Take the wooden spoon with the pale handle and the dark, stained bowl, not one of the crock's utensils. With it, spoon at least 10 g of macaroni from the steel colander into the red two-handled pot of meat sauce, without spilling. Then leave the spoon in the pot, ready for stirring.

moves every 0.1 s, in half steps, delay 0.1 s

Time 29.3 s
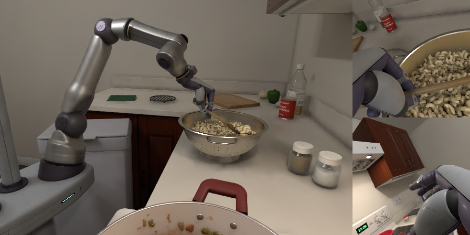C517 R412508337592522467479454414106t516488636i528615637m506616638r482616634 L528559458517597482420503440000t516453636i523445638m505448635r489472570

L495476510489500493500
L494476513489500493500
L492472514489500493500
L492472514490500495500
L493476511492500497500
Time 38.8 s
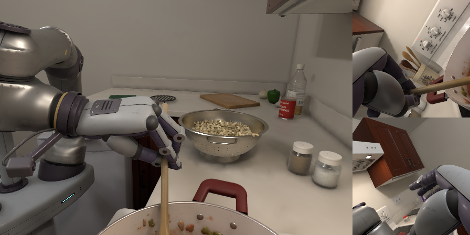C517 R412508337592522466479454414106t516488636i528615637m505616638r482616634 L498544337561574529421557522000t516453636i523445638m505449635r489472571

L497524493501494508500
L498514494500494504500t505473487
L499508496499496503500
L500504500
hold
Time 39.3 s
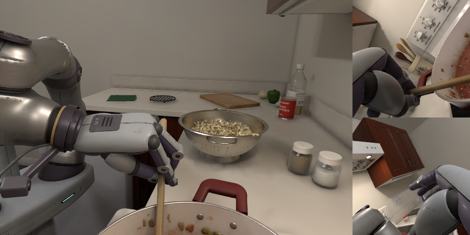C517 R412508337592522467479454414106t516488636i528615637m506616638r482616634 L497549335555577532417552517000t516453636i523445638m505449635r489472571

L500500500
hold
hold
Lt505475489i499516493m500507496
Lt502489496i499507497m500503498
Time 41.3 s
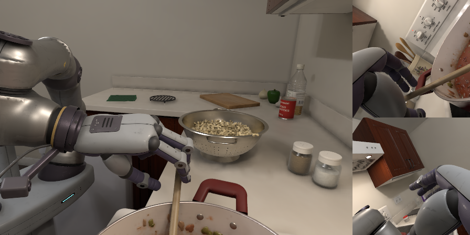C517 R412508337592522467479454414106t516488636i528615637m506616638r482616634 L497550335555577532416552517039t516477637i525420638m506421638r489469587

hold
L500498500
hold
L499498498
L497498499
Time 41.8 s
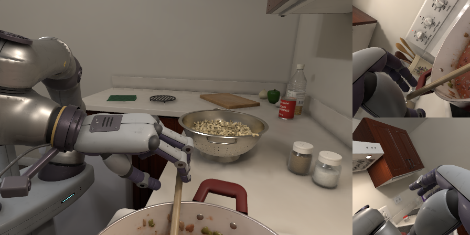C517 R412508337592522467479454414106t516488636i528615637m506616638r482616634 L497549335555577532416552517039t516477637i525420638m506420638r489470588

L497498499
L497496499
L497496499
L496494500
L496490500
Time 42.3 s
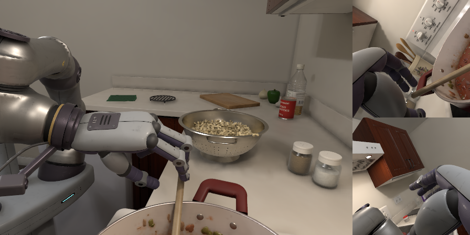C517 R412508337592522467479454414106t516488636i528615637m505616638r482616634 L496549335555577532416552517039t516477637i525420638m505420638r489470588

L489480500
L483468500
L479452501
L479442506498500501500
L486426518492502501500
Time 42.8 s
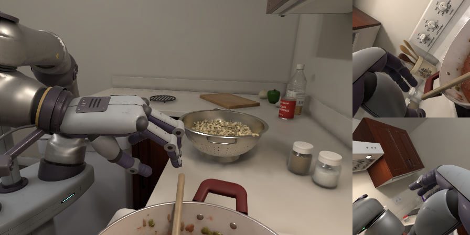C517 R412508337592522467479454414106t516488636i528615637m505616638r482616634 L493541335555577532416552517039t516477637i525420638m506420638r489470588

L496412534485502501500
L504418554481502501500
L507428574477504502500
L509448591477504502500
L504468601479502501500
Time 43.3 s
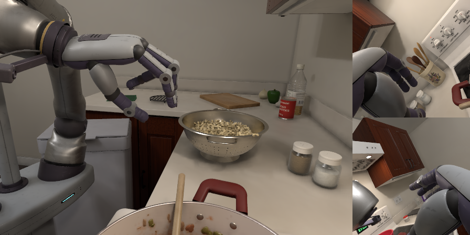C517 R412508337592522467479454414106t516488636i528615637m506616638r482616634 L491521346555581520416554511039t516477637i525420638m506420638r489470588

L502484606481502501500
L503492608484502502500
L503498608484502504500
L501500611484502502500
L500500607485502501500
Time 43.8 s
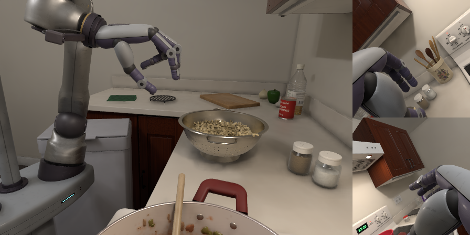C517 R412508337592522467479454414106t516488636i528615637m506616638r482616634 L492516375554584503416554504039t516477637i525420638m505420638r489470588

L500500607486502503500
L501500594486502503500
L502500578488500502500
L500500558492500501500
L500500534496500501500
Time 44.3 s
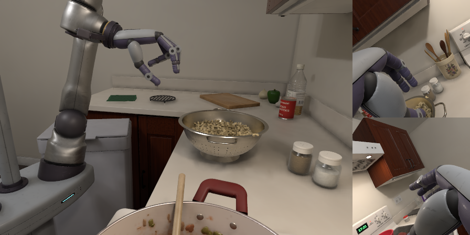C517 R412508337592522467479454414106t516488636i528615637m505616638r482616634 L493516401553584490416554498039t516477637i525420638m505420638r489470588

L500500517
hold
L500500500500500500500
hold
hold
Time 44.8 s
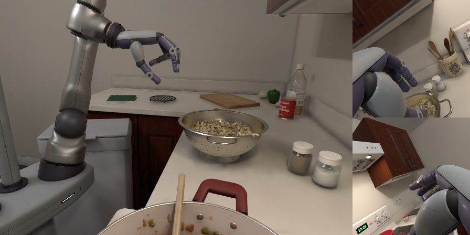C517 R412508337592522467479454414106t516488636i528615637m506616638r482616634 L493517406553584488415553497039t516477637i525420638m505420638r489470588

hold
hold
hold
hold
hold
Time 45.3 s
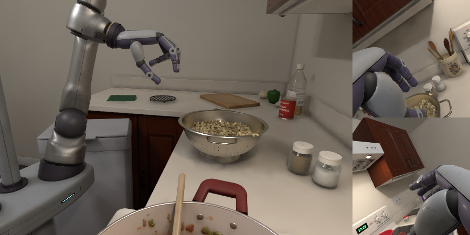C517 R412508337592522467479454414106t516488636i528615637m505616638r482616634 L493516406553584488415553497039t516477637i525420638m506420638r489470588

hold
hold
hold
hold
hold
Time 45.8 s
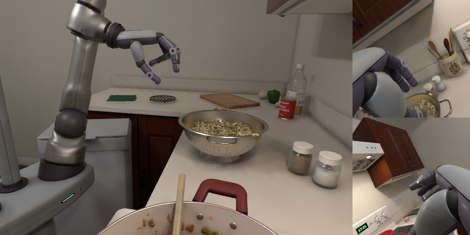C517 R412508337592522467479454414106t516488636i528615637m505616638r482616634 L493516406553584488415553497039t516477637i525420638m505420638r489470588

hold
hold
hold
hold
hold
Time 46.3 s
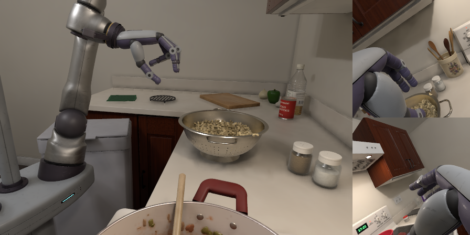C517 R412508337592522467479454414106t516488636i528615637m505616638r482616634 L493516406553584488415553497039t516477637i525420638m506420638r489470588

hold
hold
hold
hold
hold
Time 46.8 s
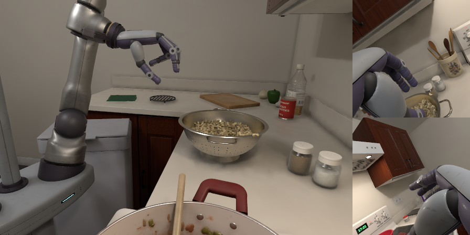C517 R412508337592522467479454414106t516488636i528615637m505616638r482616634 L493516406553584488415553497039t516477637i525420638m505420638r489470588

done
